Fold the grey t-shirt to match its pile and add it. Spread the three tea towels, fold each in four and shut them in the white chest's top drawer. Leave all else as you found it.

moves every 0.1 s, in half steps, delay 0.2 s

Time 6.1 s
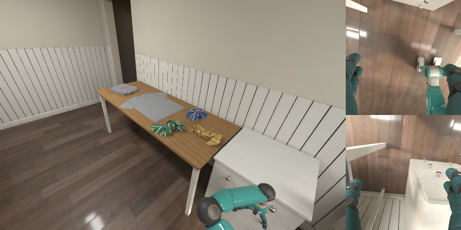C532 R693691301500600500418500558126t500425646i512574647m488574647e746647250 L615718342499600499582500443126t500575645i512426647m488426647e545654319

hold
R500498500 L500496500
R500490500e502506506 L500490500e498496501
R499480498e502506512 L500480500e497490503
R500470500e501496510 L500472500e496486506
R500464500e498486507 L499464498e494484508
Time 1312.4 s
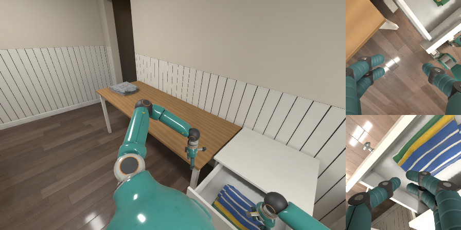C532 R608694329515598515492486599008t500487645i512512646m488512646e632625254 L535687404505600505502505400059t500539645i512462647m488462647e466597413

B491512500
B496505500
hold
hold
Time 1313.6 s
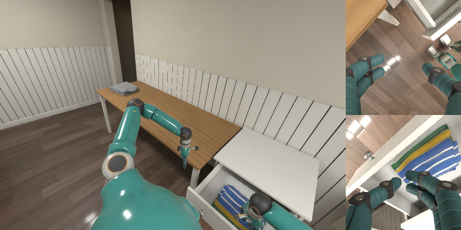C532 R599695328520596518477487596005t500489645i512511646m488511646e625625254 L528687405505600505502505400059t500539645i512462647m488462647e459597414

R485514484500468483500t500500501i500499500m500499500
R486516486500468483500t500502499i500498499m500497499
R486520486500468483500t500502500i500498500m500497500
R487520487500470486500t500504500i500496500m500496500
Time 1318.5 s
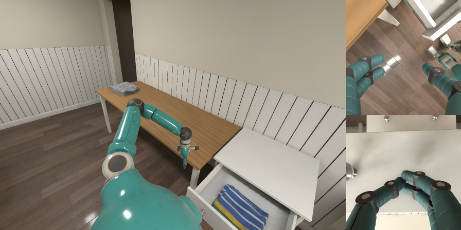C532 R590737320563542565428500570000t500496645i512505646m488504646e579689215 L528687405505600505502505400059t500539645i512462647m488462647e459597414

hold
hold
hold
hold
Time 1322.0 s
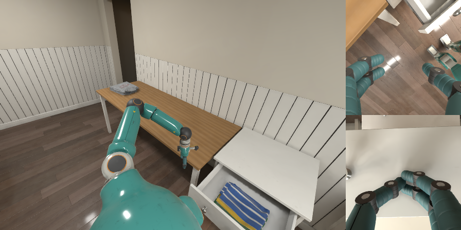C532 R598738329563540566428500569000t500495645i512505646m488503644e583690223 L528687404505600505502505400059t500539645i512462647m488462647e459597414

R539500530m500501501
R539502530
R538502532
R539500530
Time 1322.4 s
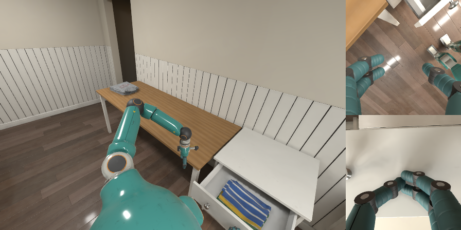C532 R603738334563540566428500569000t500495645i512505646m488503644e586690227 L528687404505600505502505400059t500539645i512462647m488462647e459597414

R539500530
R539500530
R539500530e520494532
R539500530
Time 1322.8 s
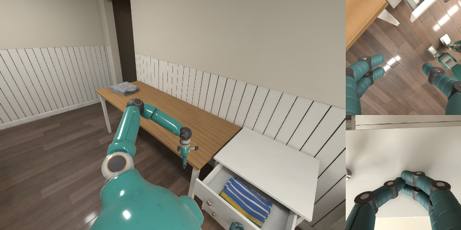C532 R609738340563540566428500569000t500495645i512505646m488503644e588690232 L528687404505600505502505400059t500539645i512462647m488462647e459597414

R539500530
R539500530
R539500530
R539500530
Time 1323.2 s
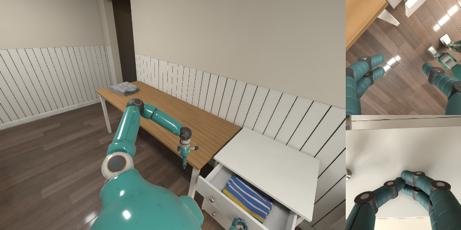C532 R614738345563540566428500569000t500495645i512505646m488503644e591689237 L528687404505600505502505400059t500539645i512462647m488462647e459597414

R539500530
R539500530
R539500530
R539500530
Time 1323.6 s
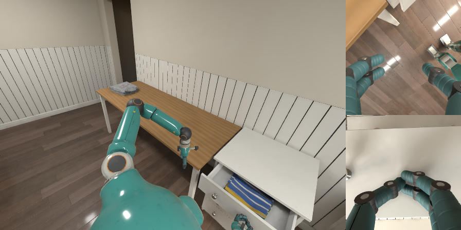C532 R618738350563540566428500569000t500495645i512505646m488503644e592689241 L528687404505600505502505400059t500539645i512462647m488462647e459597414

R539500530
R540500528
R540500528m500501502
R540500528
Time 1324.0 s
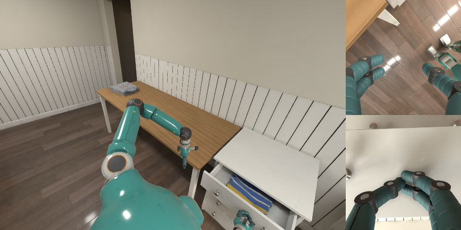C532 R624738355563540566427500569000t500495645i512505646m488503644e593688246 L528687404505600505502505400059t500539645i512462647m488462647e459597414

R540500528
R540500528
R540500528e513488537
R540500528e511488537
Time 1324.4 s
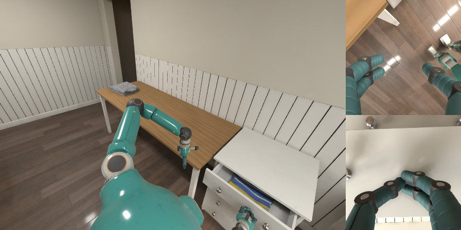C532 R629738361563540567427500569000t500495645i512505646m488503644e595688251 L528687404505600505502505400059t500539645i512462647m488462647e459597414

R540500528e508490537
R540500528500504500500e507492537
R540500528
R540500528
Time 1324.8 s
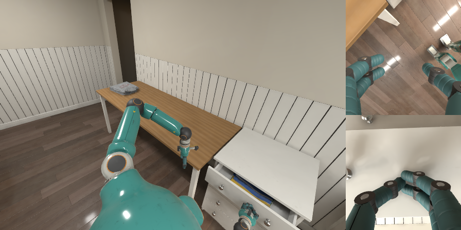C532 R634738366563540566427500569000t500495645i512505646m488503644e596686257 L528686404505600505502505400059t500539645i512462647m488462647e459596414

R540500528
R540500526
R540500526
R539500526
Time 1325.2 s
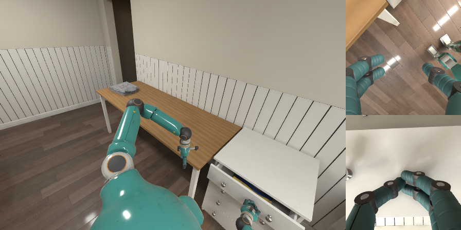C532 R639738371563540566428500569000t500495645i512505646m488503644e596685264 L528686404505600505502505400059t500539645i512462647m488462647e459597414

R537500525m500500501
R534500521
R530500517
R525500512m500499501
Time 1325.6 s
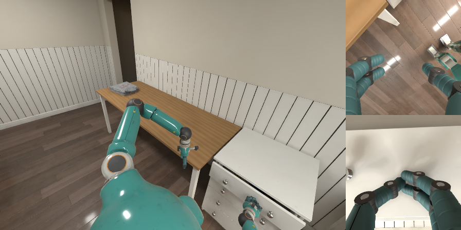C532 R645738377563540566428500569000t500495645i512505646m488504644e596683272 L528687405505600505502505400059t500539645i512462647m488462647e459597414

R521500508
R516500503
hold
hold
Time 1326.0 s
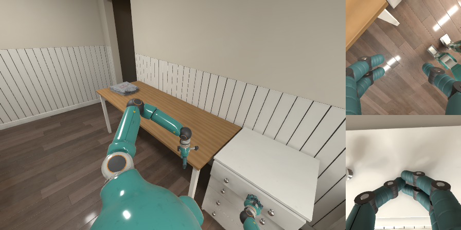C532 R647738379563540566428500569000t500495645i512505646m488504644e596682274 L528687405505600505502505400059t500539645i512462647m488462647e459597414

hold
R514500503t500502499
R516500503
R518500504
R520500505
R520500505
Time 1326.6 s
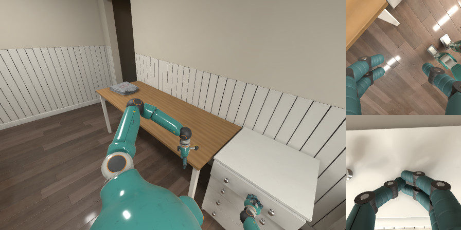C532 R647738379563540566428500569000t500495644i512505646m488503644e596682274 L528686404505600505502505400059t500539645i512462647m488462647e459597414

R520500505
R519500507
R519500507
R519498507
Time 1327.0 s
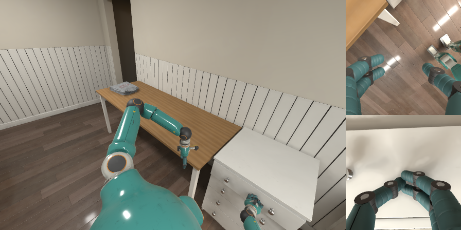C532 R648738380563540566428500569000t500495644i512505646m488503644e596682276 L528687404505600505502505400059t500539645i512462647m488462647e459597414

R520498505
R518500504m500499501
R517500506
R515500505
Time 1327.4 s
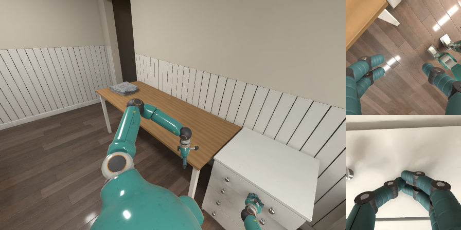C532 R650738381563540566428500569000t500495644i512505646m488504645e596681277 L528687405505600505502505400059t500539645i512462647m488462647e459597414

R515498505t500503500m500498501
R515498505
R515498505
R513500504
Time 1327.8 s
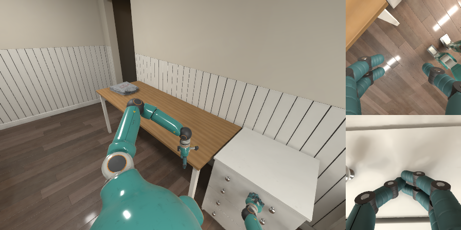C532 R651738382563540566428500569000t500495645i512505646m488504646e595681279 L528687405505600505502505400059t500539645i512462647m488462647e459597414

R511500505t500502499m500498500
R513500506
R514498507
R515498505497502501500t500502499
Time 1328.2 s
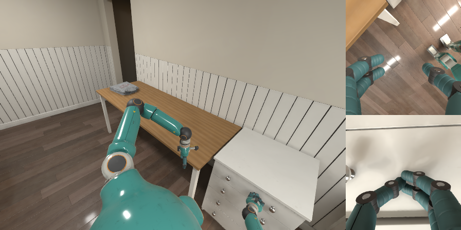C532 R652738383563540566428500569000t500495645i512505646m488503645e595680281 L528687404505600505502505400059t500539645i512462647m488462647e459597414

R517498506m500500501
R502502501500500500500m500500501
hold
Rt500502499
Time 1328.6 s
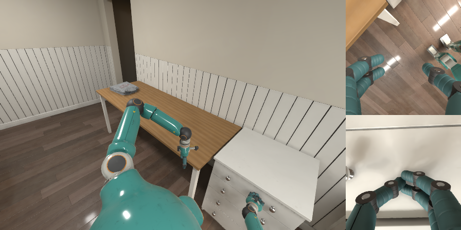C532 R652738383563541566428500569000t500495645i512505646m488502645e595680282 L528686404505600505502505400059t500539645i512462647m488462647e459597414

Rm500501501
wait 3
Rt500502499
hold
Rt500501499
hold
R500500500
R491500491t500499499i500501500m500503501
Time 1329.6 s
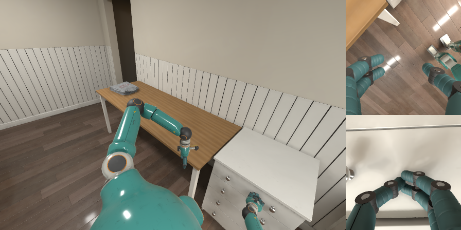C532 R652738383563541566428500569000t500495645i512505646m488502645e595680281 L528687405505600505502505400059t500539645i512462647m488462647e459597414

R481500480499500502500t500495500i500504500m500507501
R469500467496500503500t500490501i500508501m500511501
R463496462t500493501i500506501m500507501
R457496457497500501500t500491500i500509500m500510500
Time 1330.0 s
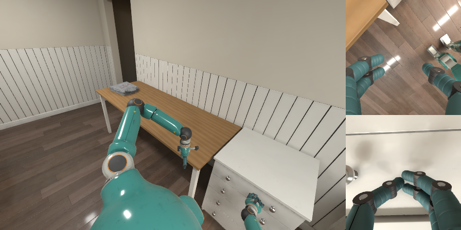C532 R649738380563542566428500569000t500492645i512506646m488506646e596681277 L528687405505600505502505400059t500539645i512462647m488462647e459597414

R458494455496500503500t500496500i500505500m500505500
R458490455495500506500t500492500i500509500m500509500
R458486453491500509500t500497500i500505500m500504500
R460482454488500512500t500492500i500510500m500509500e526480455
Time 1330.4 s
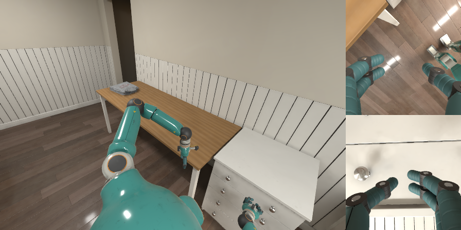C532 R639737370562546564428500570018t500482646i512516647m488517647e599683262 L528687405505600505502505400059t500539645i512462647m488462647e459597414

R463478453487500514500t500496500i500505500m500504500e528474460
R465472454487500514500t500490500i500510500m500510500e527472462
R465468454487500514500t500496500i500504500m500504500
R466466455485500513500t500490500i500510500m500510500
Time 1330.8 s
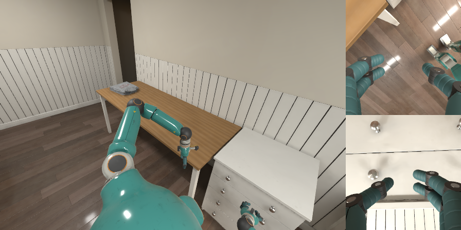C532 R630732359557557559428500570033t500474646i512525647m488525647e604678252 L528687405505600505502505400059t500539645i512462647m488462647e458597414

R470464456485500513500t500496500i500504500m500504500
R471462459485500517500t500491500i500510500m500509500
R472460462482502518500t500497500i500504500m500504500
R474458463480502517500t500492500i500509500m500509500
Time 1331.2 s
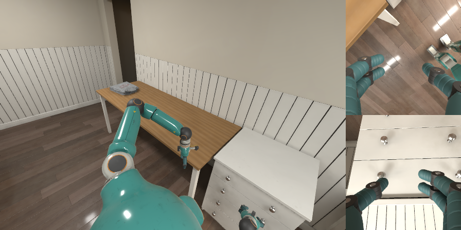C532 R623725349550569552428500569049t500466646i512533647m488533647e609672246 L528687405505600505502505400059t500539645i512462647m488462647e459597414

R476456464482500518500t500496500i500504500m500504500
R476452466481500520500t500492500i500508500m500508500
R476452466480500519500t500496500i500504500m500504500
R479454470483500516500t500493500i500507500m500507500
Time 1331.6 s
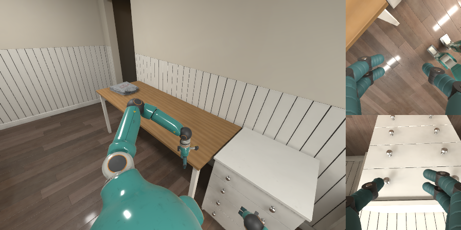C532 R617715340540582542428500570064t500459646i512540647m488540647e614663244 L528687405505600505502505400059t500539645i512462647m488462647e459597414

R484460474486502515500i500504500
R489466481488502512500t500495500i500505500m500505500
R492476489491500509500
R496488494
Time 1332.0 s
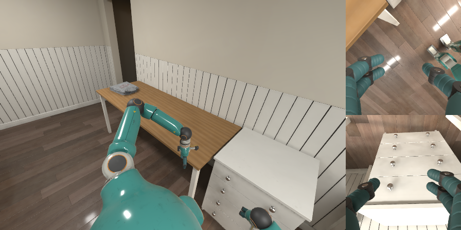C532 R613707334531590532428500570077t500452646i512546647m488546647e617657244 L528687405505600505502505400059t500539645i512462647m488462647e459597414

hold
hold
hold
E508496
E530487
